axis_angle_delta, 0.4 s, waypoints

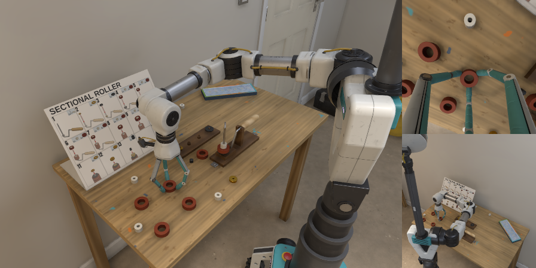R 550 59 794, 0 0 -100, -43 -90 0, 43, tips 0 -27 200, 25 14 200, -24 14 200. Base. Camera 240 731 1555, 23 -77 -59, -96 -29 1

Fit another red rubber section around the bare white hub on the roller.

position: 0.0 0.0 0.0; gripper: 2.5; thumb: 0.0 2.4 -0.8; index: -3.1 -1.7 -1.2; middle: 3.0 -1.7 -1.2
base: 0.0 0.0 0.0
